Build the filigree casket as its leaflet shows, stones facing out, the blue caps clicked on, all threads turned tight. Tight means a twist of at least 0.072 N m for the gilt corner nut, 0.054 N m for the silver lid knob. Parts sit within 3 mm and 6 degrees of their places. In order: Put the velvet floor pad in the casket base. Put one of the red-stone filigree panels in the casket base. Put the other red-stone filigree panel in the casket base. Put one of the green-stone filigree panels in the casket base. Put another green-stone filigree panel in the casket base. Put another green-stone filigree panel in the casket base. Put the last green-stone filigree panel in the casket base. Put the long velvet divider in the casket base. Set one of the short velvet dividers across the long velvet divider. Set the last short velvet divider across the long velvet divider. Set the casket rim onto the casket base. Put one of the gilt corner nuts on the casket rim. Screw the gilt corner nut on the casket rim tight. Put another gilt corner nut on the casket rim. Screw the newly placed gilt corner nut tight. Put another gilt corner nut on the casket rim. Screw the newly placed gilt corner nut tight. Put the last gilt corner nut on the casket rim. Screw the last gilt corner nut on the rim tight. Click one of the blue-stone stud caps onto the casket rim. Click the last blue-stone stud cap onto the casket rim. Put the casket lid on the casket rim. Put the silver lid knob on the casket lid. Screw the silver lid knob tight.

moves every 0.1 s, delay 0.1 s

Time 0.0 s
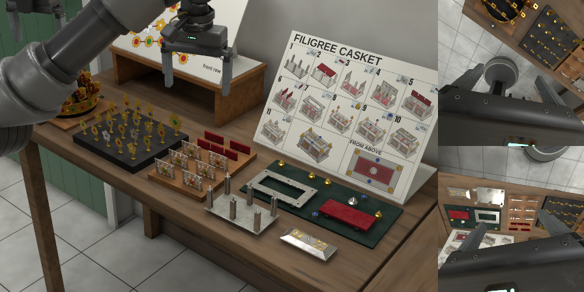C532 R488629509500600500405500532110e482549447 L394628568500600500595500468110e334546534

hold
B500500497
B500500489
B500500478
B500500467
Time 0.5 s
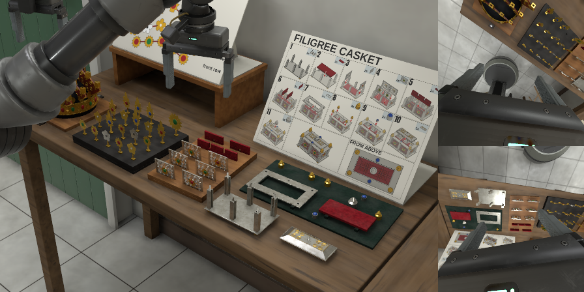C532 R489629505500600500406500535110e482549443 L398628567500600500594500465110e337546534

R501500498 B500500456
L502500498 B500500447
R500500498 B500500439
B500500433
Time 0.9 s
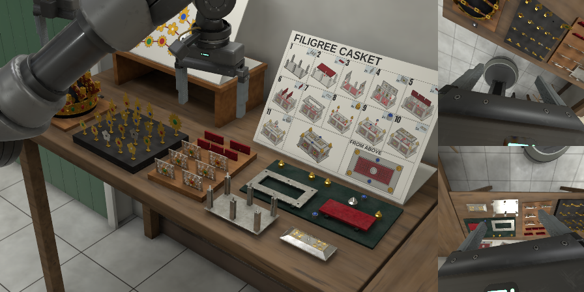C532 R497629482500600500413500549110e480549422 L416629557500600500587500451110e351547534

B500500428
R500499499 B500500423
B500500421
B500500419
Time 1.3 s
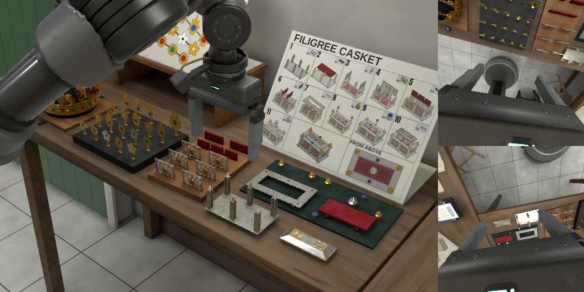C532 R501629441500600500428500569110e471549392 L442629534500600500572500431110e370547530

B500500419
B500500422
B500500426
B500500431
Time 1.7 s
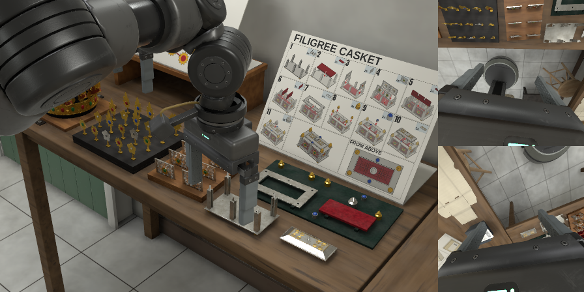C532 R497629409500600500444500583110e455549363 L458628512500600500556500417110e389547521

B500500439
B500500446
R500500502 B500500455
B500500464
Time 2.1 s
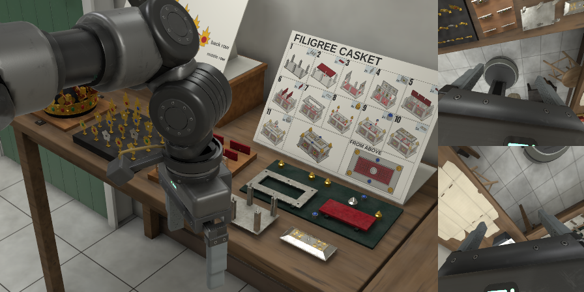C532 R488629382500600500459500591110e440549346 L468628491500600500541500409110e401547512

L500500502 B500500475
B500500486
R500499502 L499500502 B503500498
L499500502 B512500510
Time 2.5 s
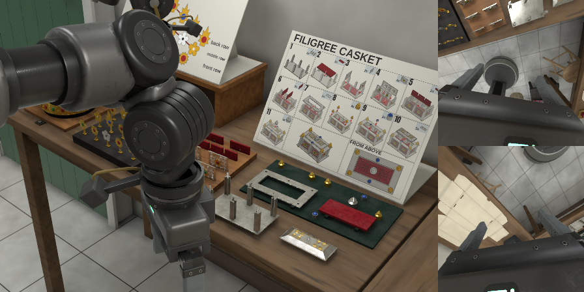C532 R486629377500600500462500593110e435549342 L469628486500600500538500407110e405547510

B525500521
R504502504 B538501531
B549502541
L503502504 B557502546
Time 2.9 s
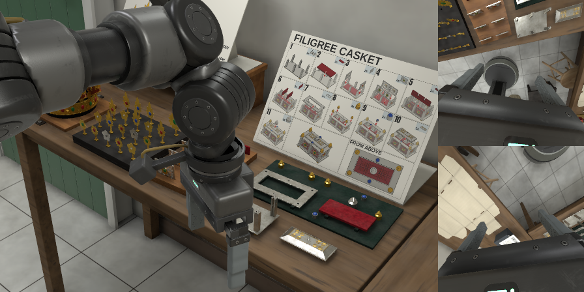C532 R509629401500600500453500588110e458549356 L481628507500600500547500412110e412546521

R501499503 B561503547
B561503548
B558502545
B549502537
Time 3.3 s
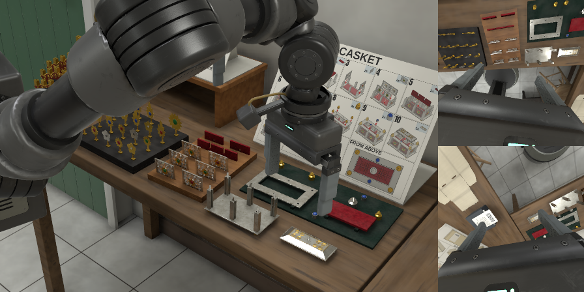C532 R534629432500600500443500582110e492549385 L493629534500600500557500418110e424546542

R498499498 B539501531
L497498497 B526501521
R496498496 B512500509
hold
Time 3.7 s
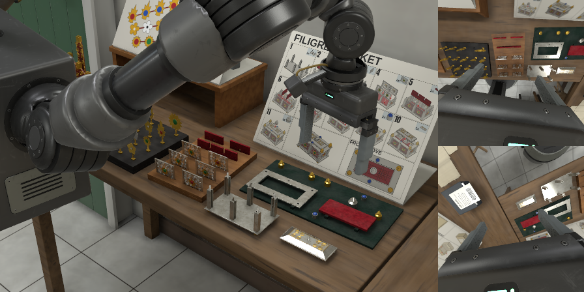C532 R545629450500600499437500578110e507549400 L498629549500600499563500422110e428546552

L498498496
hold
hold
hold
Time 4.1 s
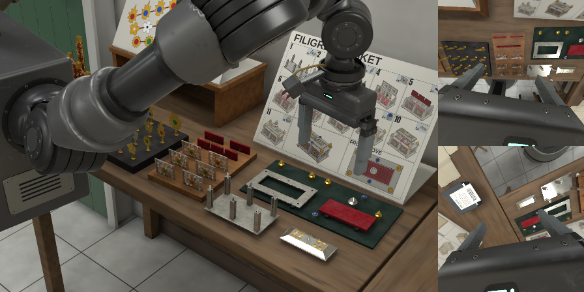C532 R545629448500600500437500578110e506549399 L498628548500600500563500422110e429547551

hold
hold
hold
hold
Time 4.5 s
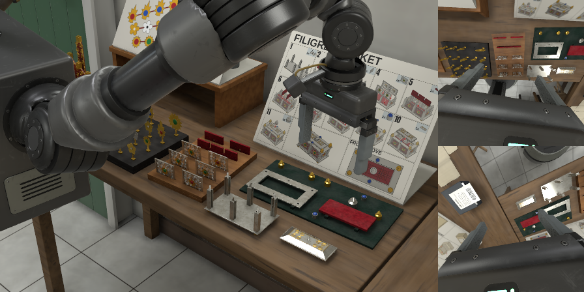C532 R545629448500600500437500578110e506549399 L497628548500600500563500422110e428547551

L498499504500499500500
L495498507500498500500
L489498512500496500500
L484498519500495500500
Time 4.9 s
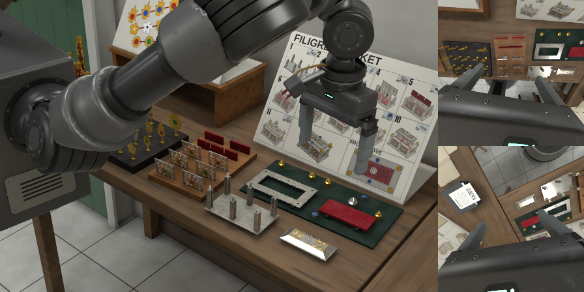C532 R545629448500600500437500578110e506549399 L495628551500600500565500424110e427545554

L479499527500493500500
L475500533500491500500
L469500540500488500500
L464499545500487500500
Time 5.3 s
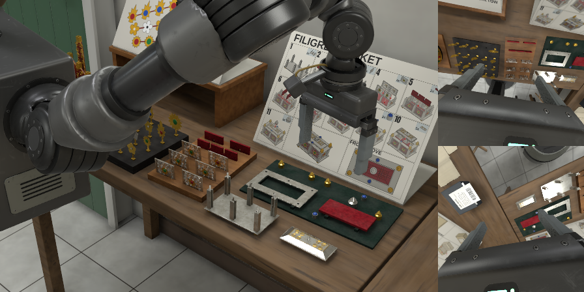C532 R545629448500600500437500578110e506549399 L485628564500600500575500433110e418542565

L460499550500486500500
L458500554500485500500
L457500554500484501500
L458500553500485501500e465502533
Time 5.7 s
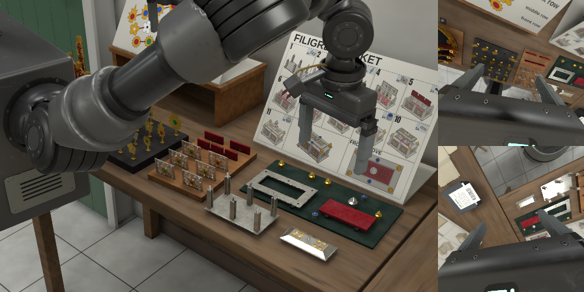C532 R545629449500600500437500578110e506549399 L467628587500600500588500452110e402539580

L460500550500486500500e466508536
L462500548500486500500e467512535
L466500543500488501500e473513530
L472500536501490501500e478511522
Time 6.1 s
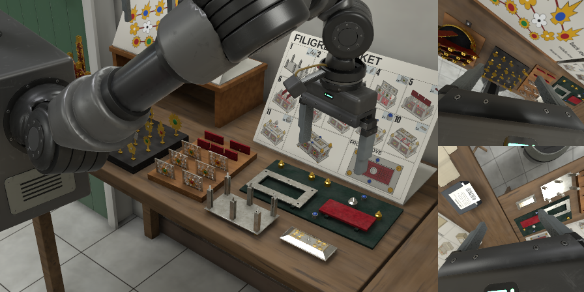C532 R545628449500600500437500578110e506549399 L449628609500600499596499472110e388543595

L478500528501492501500e484506513
L483500522501493500500e488502507
L489501514500496500500e493500503
L494502508500498500500
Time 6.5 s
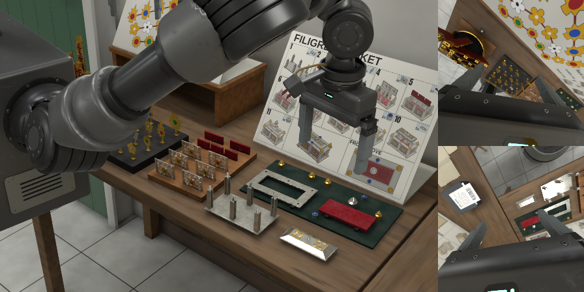C532 R545629448500600500437500578110e506549399 L443628617500600499598500480110e382545599

L497501505
hold
hold
hold
hold
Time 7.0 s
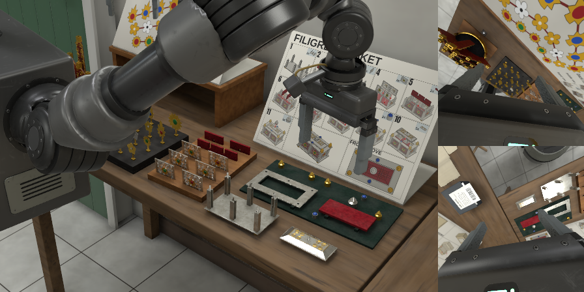C532 R545629448500600500437500578110e506549399 L442628618500600500598500480110e381545599

hold
R500500499501500500500
R499500498503499501500e497502491
R498500495507498502500e493503483
R497500494511497502500e490506474
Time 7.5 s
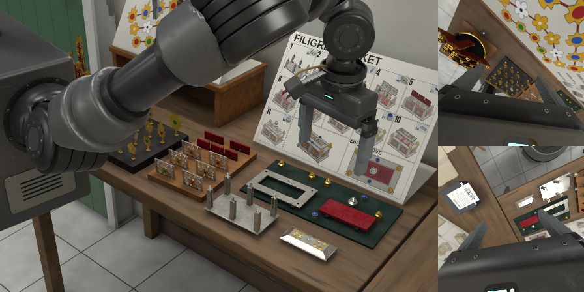C532 R544629447498600507436493576110e505550396 L442629618500600500598500480110e381545599

R495500494515496503500e488511466
R493501495518495503500e486515462
R491501498521493503500e486521459
R488501502523491503500e487527459
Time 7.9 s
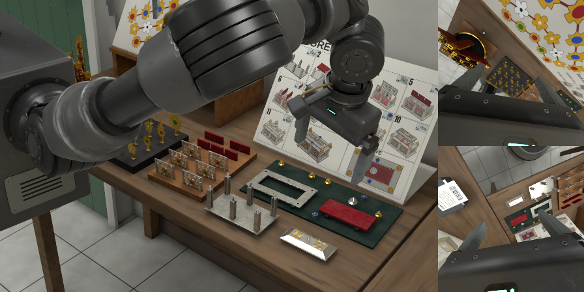C532 R541629446492594534430470565110e499556380 L442628618500600500598500480110e381545599

R487501507524490503500e488530462
R485500511525488502500e490534466
R484498515525487501500e493536470
R483496517524487500500e497536476
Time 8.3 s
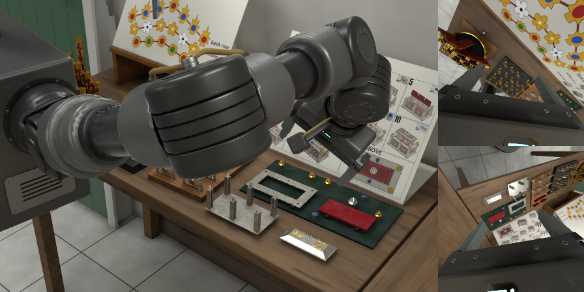C532 R534629451481575563422449537110e495570365 L442628618500600500598500480110e381545599

R484495517522488499500e499533482 L500500500
R486494516519489499500e501529487
R487494513515491499500
R491495509510494499500
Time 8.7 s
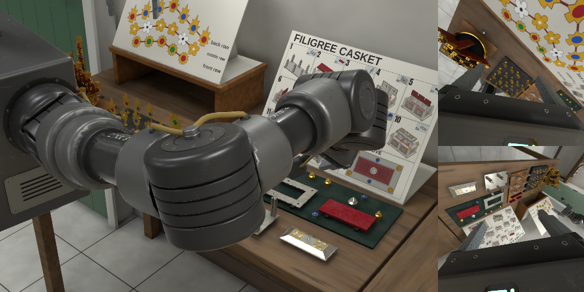C532 R529627457472559576418445513110e495583359 L442629618500600500598500480110e381545599

R495497505505496500500
R498499502502498500500
hold
hold
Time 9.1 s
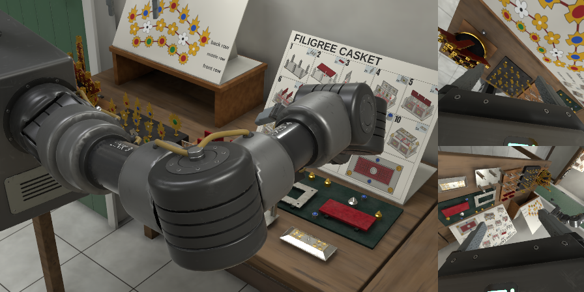C532 R528626458470555577417445507110e496585358 L442629618500600500598500480110e381545599

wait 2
R500501501500501501500
R499503502501501502500
R499506503502501503500
R498508504502501504500e505517498
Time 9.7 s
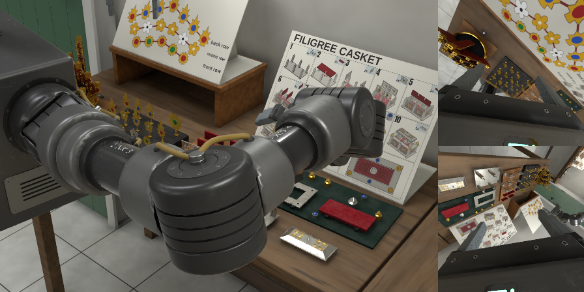C532 R528627459469554579419442507110e496587358 L442629618500600500598500480110e381545599

R497510507502501505500e508523499
R496512510503501506500e509525502
R494513514503500507500e511527502
R492514518503499508500e514529505
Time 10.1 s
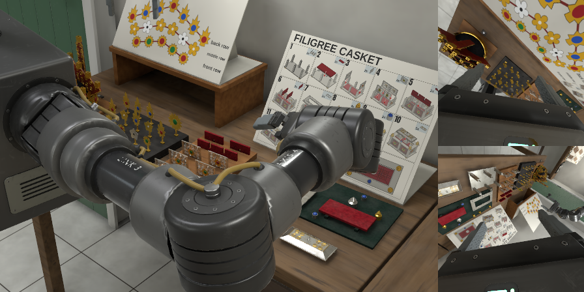C532 R525633464465547581425434505110e500598358 L442629618500600500598500480110e381545599

R490515522502498508500e518532510
R487515527501497508500
R484513532500495508500
R480513535499494508500e527528525
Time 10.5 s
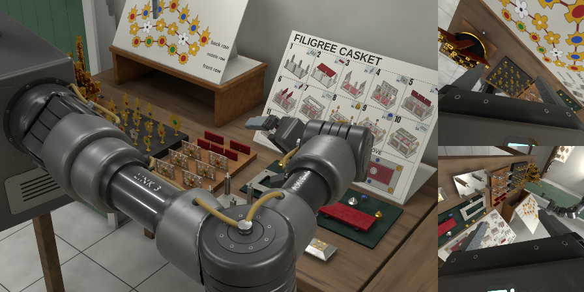C532 R519639476455541579434425500110e509612365 L442628618500600500598500480110e381545599

R476511538498492506500e527519531
R472509541497491504500e531514537
R469509540495489503500e531511543
R468508538493488501500e529502547
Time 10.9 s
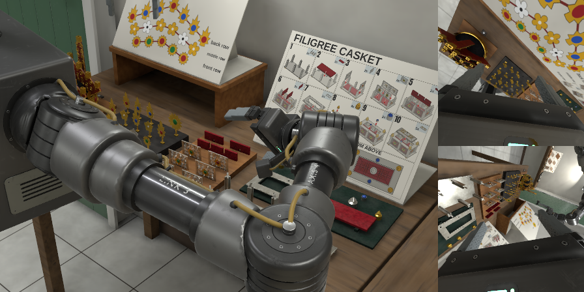C532 R507643493441542569439421496110e522619381 L442629618500600500598500480110e381545599

R467507535491488498500e530494551
R466507532489488495500e526486554
R468508527488489492500e522477553
R472508521487490490500e517470552
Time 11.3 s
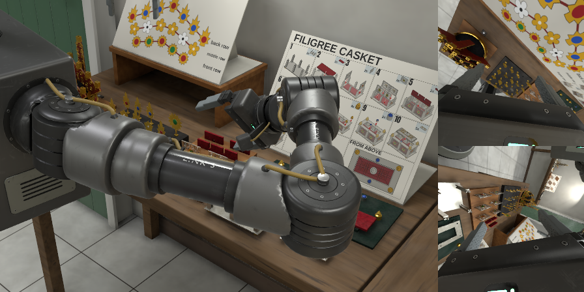C532 R495646505435555553434425497110e533613403 L443629618500600500598500480110e381545599

R476509515486490487500e512463553
R482510510486492485500e506458550
R489510506486493483500e501455547
R496509502487495482500e495453542
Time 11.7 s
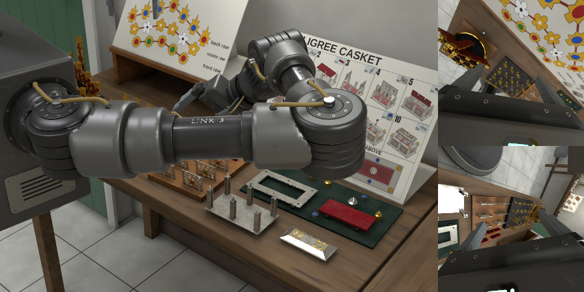C532 R487651510446579529418443502110e536596425 L442629618500600500598500480110e381545599

R502508498487497481500e491453537
R508506496488498480500e487453534
R513503494489499481500e483454530
R516500493490500482500e481458524
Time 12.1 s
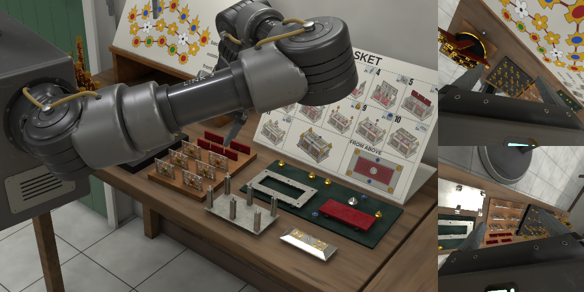C532 R491654508470595512405469508110e531576439 L442629618500600500598500480110e381545599

R518498493491501482500e481462521
R517496493493501484500e481467518
R516495493494501486500e482472514
R514495493495501489500e485478510
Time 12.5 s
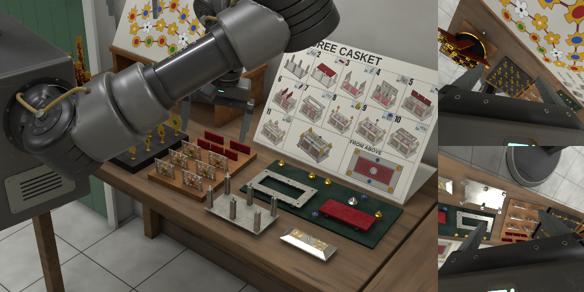C532 R497652505490599504401489511110e523562446 L442629618500600500598500480110e381545599

R512495495497501491500e487483508
R509496496498501493500e491488505
R505498498e495494504
R502499499499500499500
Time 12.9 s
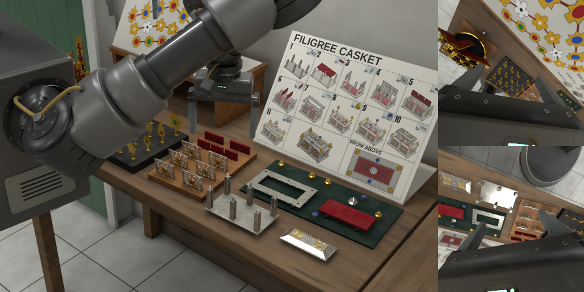C532 R501651504500600500401500513110e519557448 L442629618500600500598500480110e381545599

hold
hold
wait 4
R503499500500499500460
R507499499500497500460
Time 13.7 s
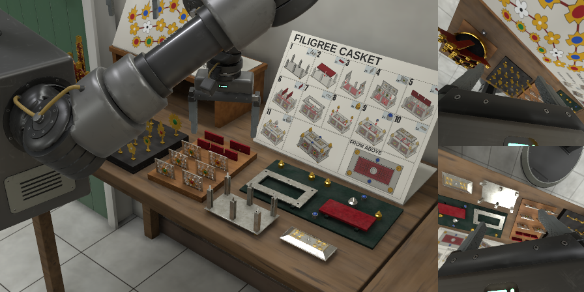C532 R502650504500600500401500512110e519557449 L442629618500600500598500480110e381545599

R513498497500494500460
R520498495500492500460
R528499493500488500471
R535500492500485500500
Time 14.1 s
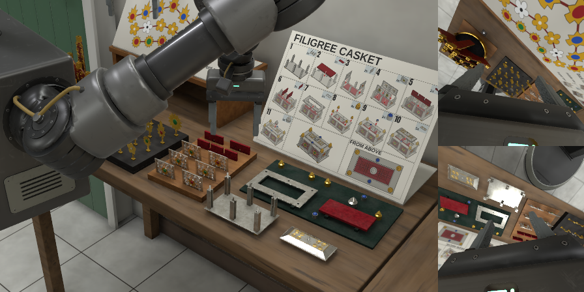C532 R512650501500600500400500497060e521558444 L442629618500600500598500480110e381545599

R542500491500482499500
R549500490500479499500e503504487
R556503488500476499500e508511488
R559507487500475499500e511517491
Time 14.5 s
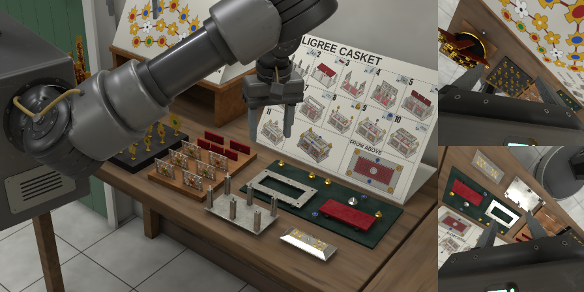C532 R530650498500600500405500470060e523561439 L442629618500600500598500480110e381545599

R561517487500474499500e513522496
R559528488500475499500e514528501
R552536490500477499500e515532505
R546542490500480499500e516537506
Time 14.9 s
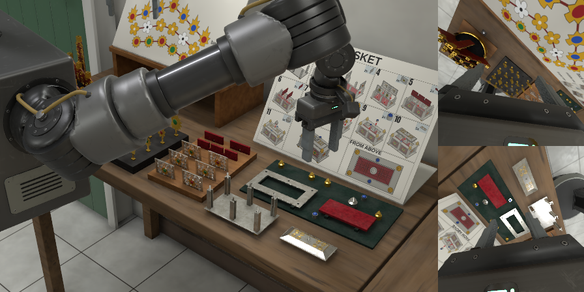C532 R555661492500600500422500438060e529572439 L442629618500600500598500480110e381545599

R539544492500483499500e515540506
R531545493500487499500e512538507
R523542496500490499500e509536506
R516536498501493499500
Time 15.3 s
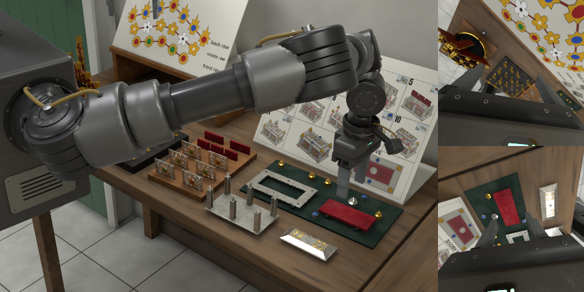C532 R569679489500600500436500423060e534589442 L443629618500600500598500480110e381545599

R509525499501496499500
R504515499
R500507500
hold
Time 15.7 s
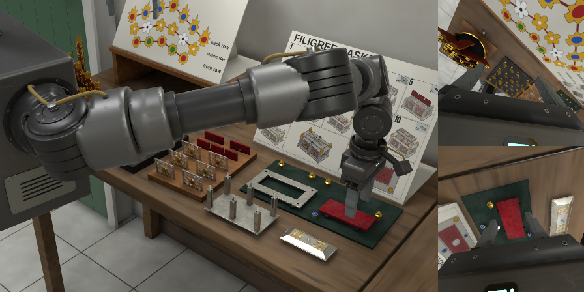C532 R571687489500600501439501421060e536594443 L442629618500600500598500480110e381545599

R500500501
hold
R500500500
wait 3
R500504500
